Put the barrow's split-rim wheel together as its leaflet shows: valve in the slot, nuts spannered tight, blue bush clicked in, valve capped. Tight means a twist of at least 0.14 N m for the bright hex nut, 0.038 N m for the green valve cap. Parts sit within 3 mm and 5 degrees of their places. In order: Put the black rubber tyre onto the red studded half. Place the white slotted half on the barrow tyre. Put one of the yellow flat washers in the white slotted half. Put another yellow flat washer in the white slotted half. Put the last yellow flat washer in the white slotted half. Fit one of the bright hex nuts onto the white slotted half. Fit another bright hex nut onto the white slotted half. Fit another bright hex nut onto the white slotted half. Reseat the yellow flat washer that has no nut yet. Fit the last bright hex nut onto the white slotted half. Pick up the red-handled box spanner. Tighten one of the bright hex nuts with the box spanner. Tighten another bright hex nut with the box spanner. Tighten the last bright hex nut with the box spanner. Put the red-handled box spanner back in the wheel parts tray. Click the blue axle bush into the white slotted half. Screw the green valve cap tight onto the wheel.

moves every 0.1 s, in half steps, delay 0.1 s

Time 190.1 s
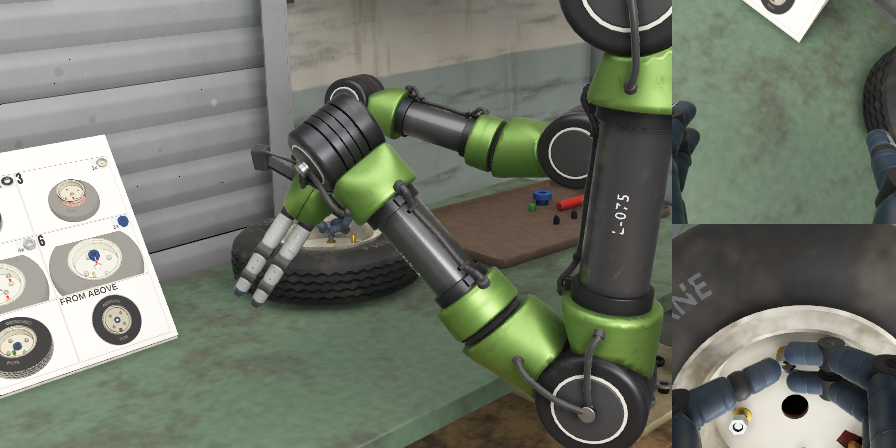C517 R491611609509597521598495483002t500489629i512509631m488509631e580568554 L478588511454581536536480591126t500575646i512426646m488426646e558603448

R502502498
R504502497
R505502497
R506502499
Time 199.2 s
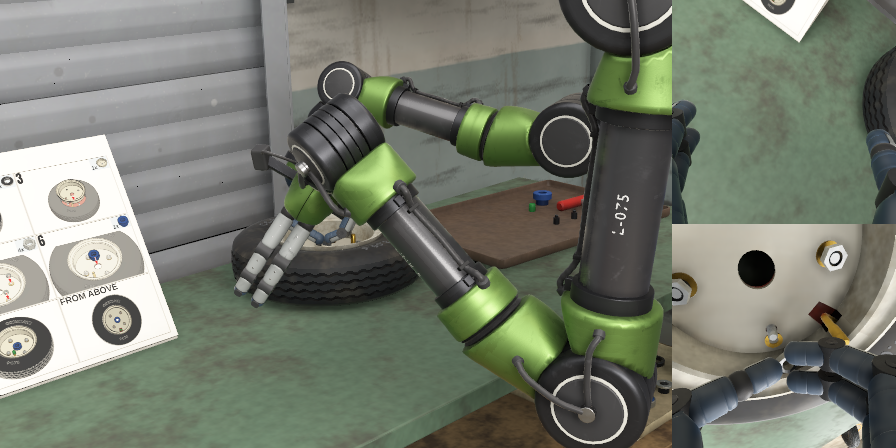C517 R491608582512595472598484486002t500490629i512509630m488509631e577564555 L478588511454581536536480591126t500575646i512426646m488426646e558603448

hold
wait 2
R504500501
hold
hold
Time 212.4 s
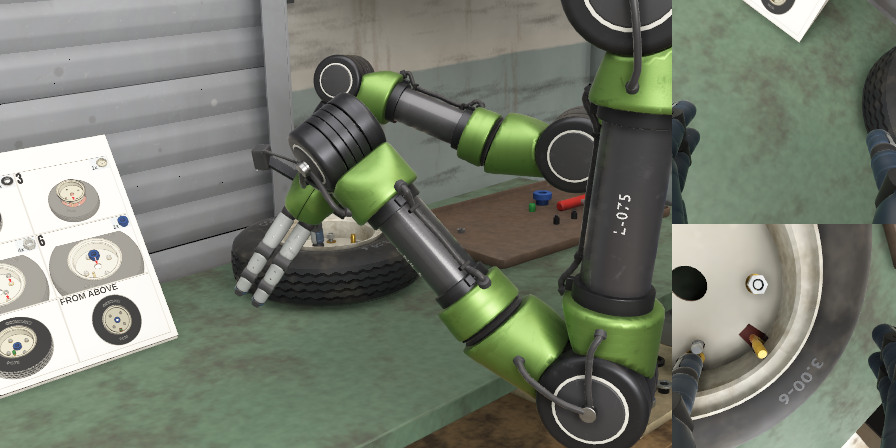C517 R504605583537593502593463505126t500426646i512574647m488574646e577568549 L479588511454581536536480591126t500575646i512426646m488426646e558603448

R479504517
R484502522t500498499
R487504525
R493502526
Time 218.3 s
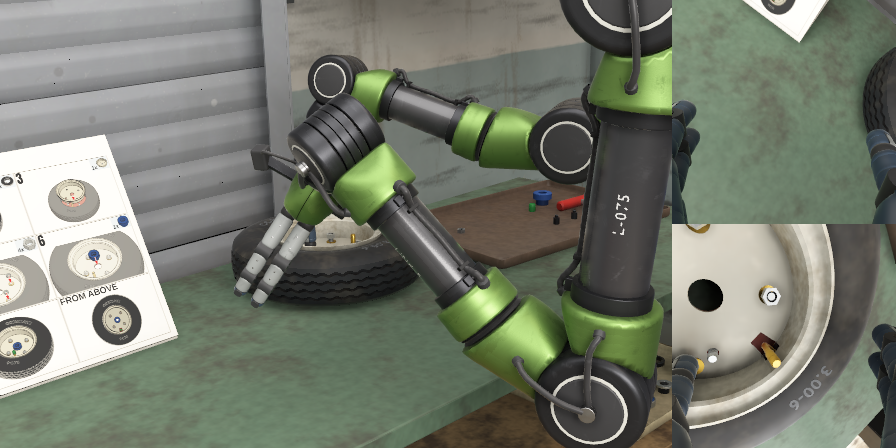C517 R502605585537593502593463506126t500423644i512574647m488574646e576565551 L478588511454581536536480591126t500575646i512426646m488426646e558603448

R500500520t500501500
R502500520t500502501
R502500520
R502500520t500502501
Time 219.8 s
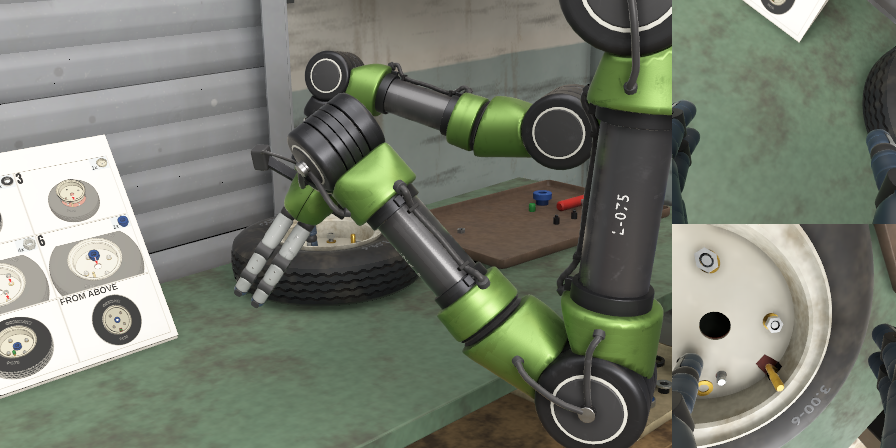C517 R502604591537593501593463505126t500426646i512574647m488574646e574561554 L478588511454581536536480591126t500575646i512426646m488426646e558603448

R510490459475532505500
R510500459473534506500
R508508461475532505500
R506514470480524504500
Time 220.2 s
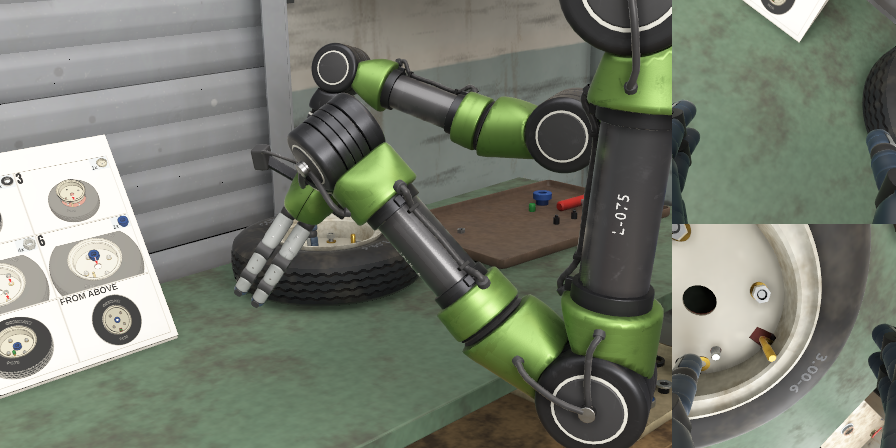C517 R502602585534593484594465494126t500426645i512574647m488574646e576563555 L478588511454581536536480591126t500575646i512426646m488426646e558603448

R504518481488516502500
R504518491
R503514495
hold
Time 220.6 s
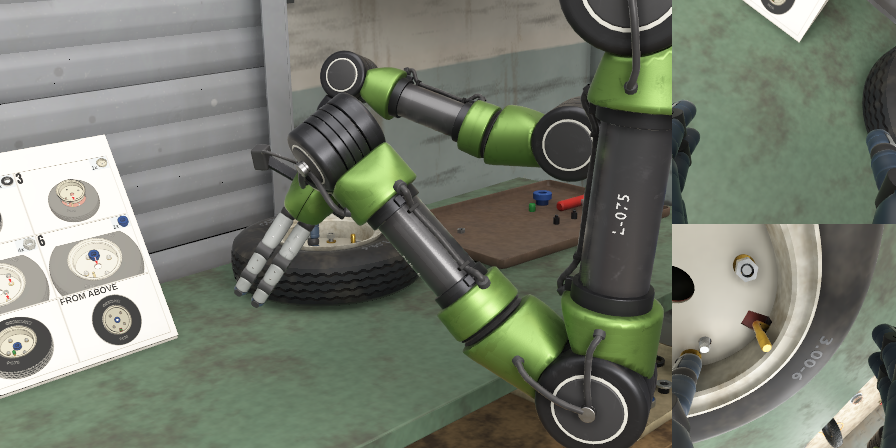C517 R503605581530591473593466487126t500425645i512574647m488574646e578565555 L478588511454581536536480591126t500575646i512426646m488426646e558603448

Rt500499500
R504506499
hold
hold
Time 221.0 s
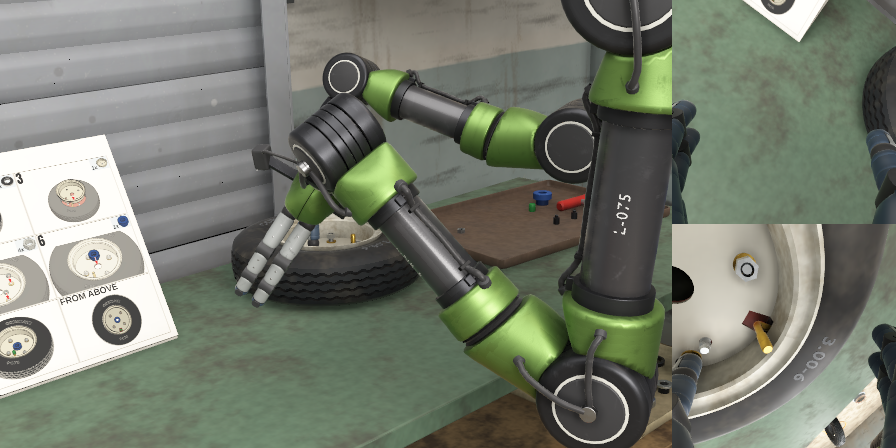C517 R503605581528592472593467486126t500425646i512574647m488574646e579566554 L479588511454581536536480591126t500575646i512426646m488426646e558603448

hold
R504500499
R504498501
R503498505
R502498510
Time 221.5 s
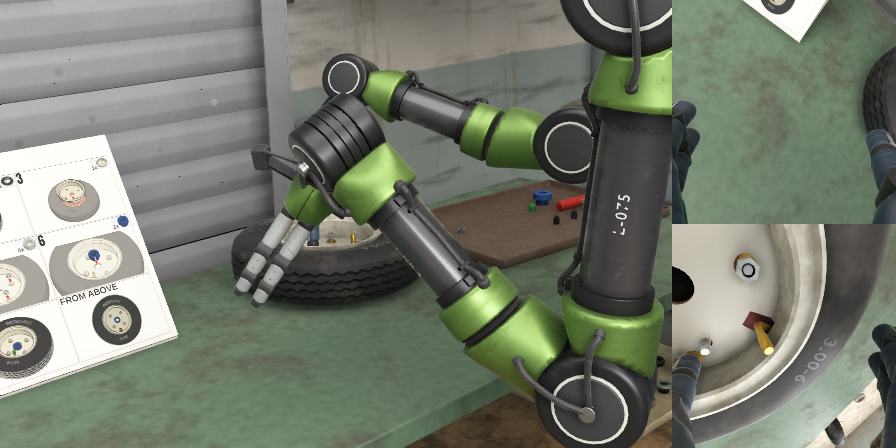C517 R503605581529592472593467486126t500425645i512574647m488574646e578566554 L479588511454581536536480591126t500575646i512426646m488426646e558603448

R503498514
R503500516
hold
hold
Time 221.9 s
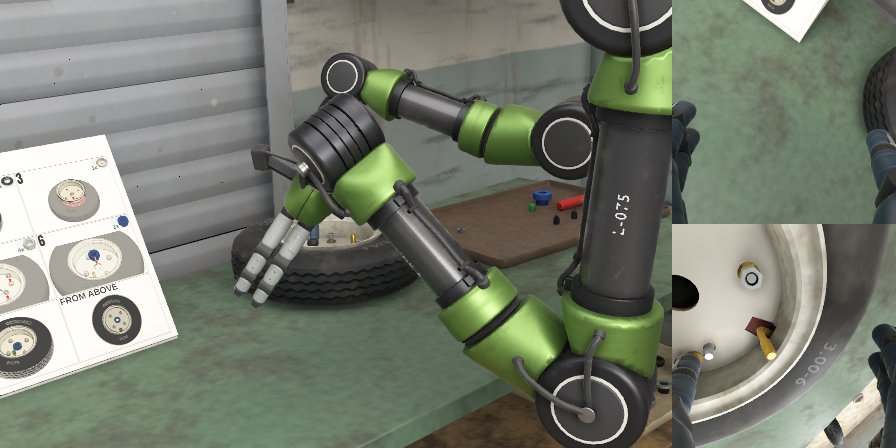C517 R503605582529592472593466486126t500425645i512574647m488574646e578565556 L478588511454581536536480591126t500575646i512426646m488426646e558603448

R502500502
hold
hold
R503500505
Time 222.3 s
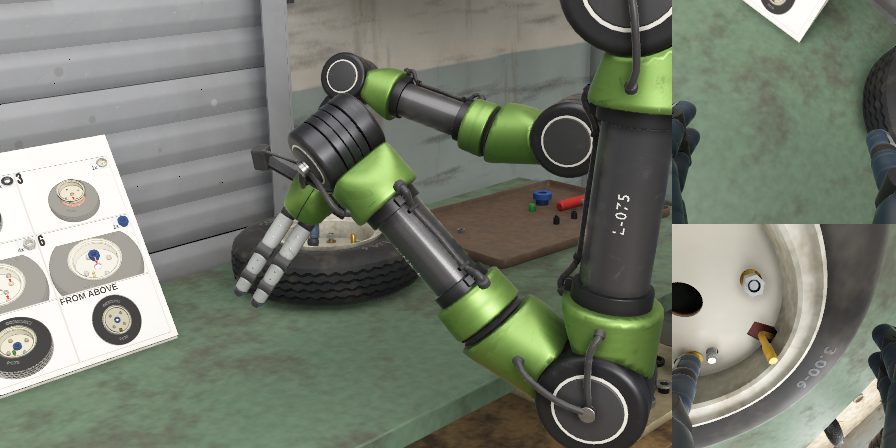C517 R503605583529592472593466486126t500425645i512574647m488574646e578564556 L478588511454581536536480591126t500575646i512426646m488426646e558603448

R502500512
R502500518
R502500520
R502500520
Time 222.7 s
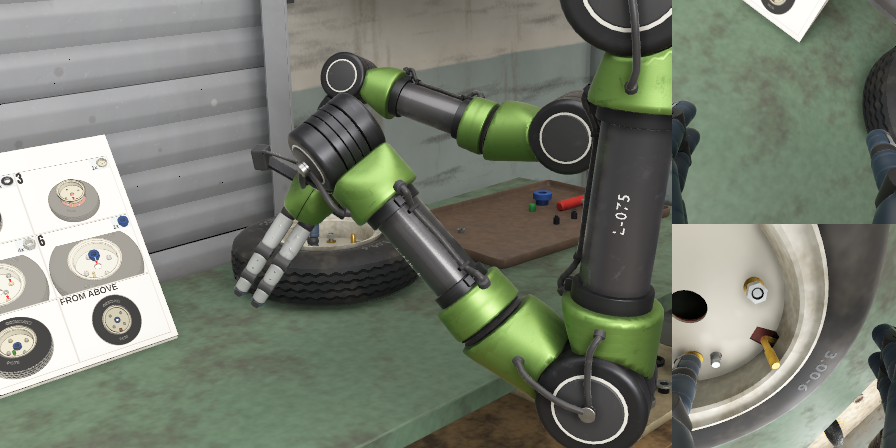C517 R502605585529592472593466487126t500425645i512574647m488574646e578563557 L478588511454581536536480591126t500575646i512426646m488426646e558603448

R504500520
R503500522t500501500
R503500522
R503500522
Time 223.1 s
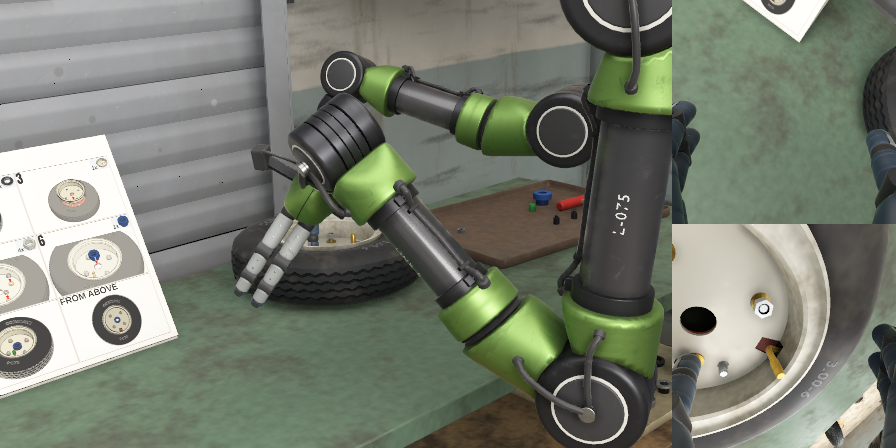C517 R502605588529592472593466486126t500425645i512574647m488574646e577562559 L478588511454581536536480591126t500575646i512426646m488426646e558603448

R502500520
R500500518
R499500516
R499500516t500499500
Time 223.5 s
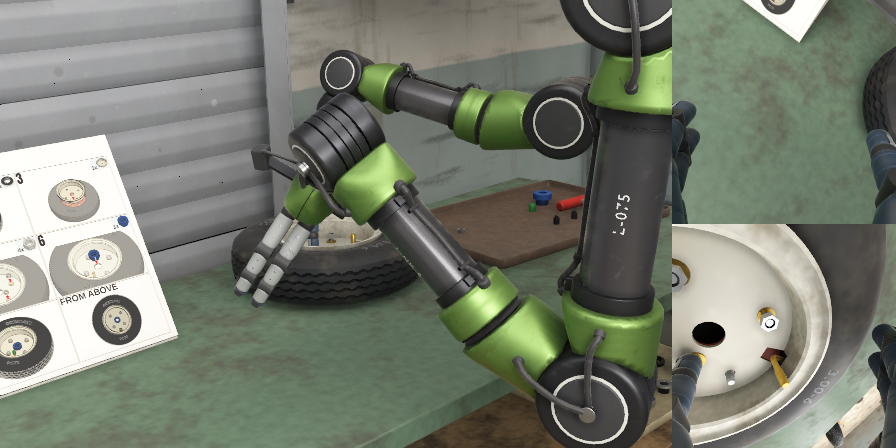C517 R502605592529592472593466486126t500426645i512574647m488574646e576559561 L479588511454581536536480591126t500575646i512426646m488426646e558603448

R499500515
R499500515
R499500515
R500500510
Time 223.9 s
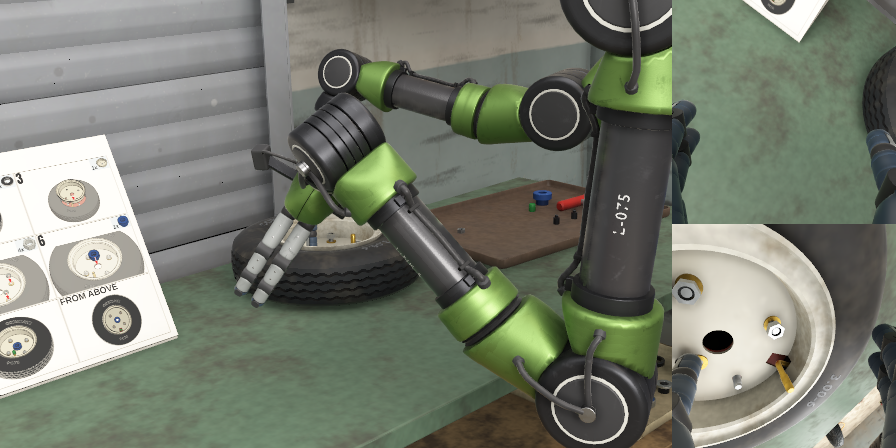C517 R501605594529592472593466487126t500425646i512574647m488574646e575556562 L479588511454581536536480591126t500575646i512426646m488426646e558603448

hold
Rt500499500
hold
hold
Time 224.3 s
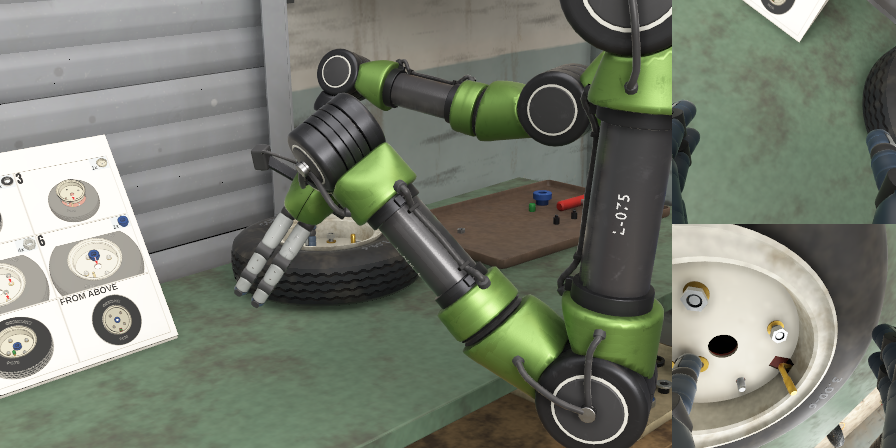C517 R501605595529592472593466486126t500425646i512574647m488574646e575555563 L479588511454581536536480591126t500575646i512426646m488426646e558603448

hold
R504496497
R503494495
R506492489
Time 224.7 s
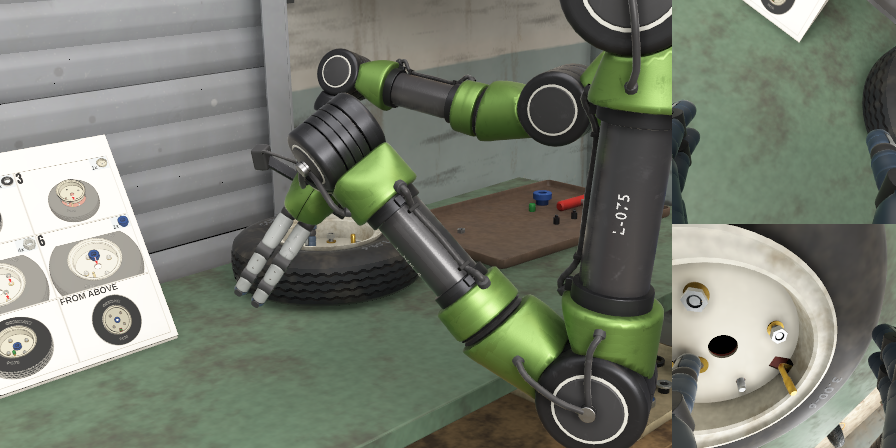C517 R501605595529592472593466486126t500424646i512574647m488574646e575555563 L478588511454581536536480591126t500575646i512426646m488426646e558603448

R507494484
R505500487t500501500
R505504493
R502504502
